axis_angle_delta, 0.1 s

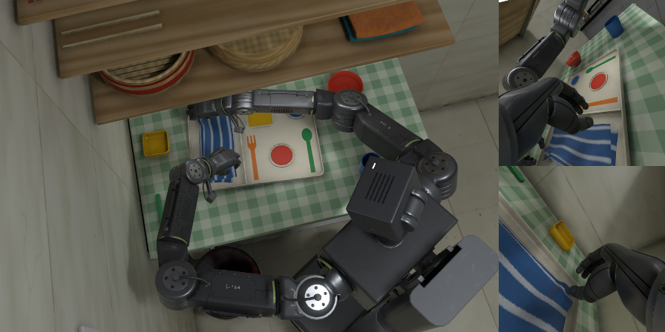R 706 53 840, 40 6 -91, 55 78 29, 23, tips 13 22 105, 17 57 106, 4 57 106, -10 57 102, -23 59 91. L 499 104 877, 5 -16 -99, 5 99 -16, 14, tips 13 -26 105, 17 -53 105, 3 -53 105, -11 -53 102, -23 -55 92. Base. Camera 9 363 2277, 31 -20 -93, -67 -74 -6

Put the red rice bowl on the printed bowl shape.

right position: 0.0 0.0 3.3; rotation: 0.91 0.28 0.31 0.2; gripper: 2.3; thumb: 0.0 0.0 0.0; index: 0.0 0.0 0.0; middle: 0.0 0.0 0.0; ring: 0.0 0.0 -0.1; little: 0.0 0.0 0.0
left position: 0.0 0.0 0.0; gripper: 1.5; thumb: 0.0 0.0 0.0; index: 0.0 -0.1 0.0; middle: 0.0 0.0 0.0; ring: 0.0 0.0 0.0; little: 0.0 0.0 0.0
base: 0.0 0.0 0.0
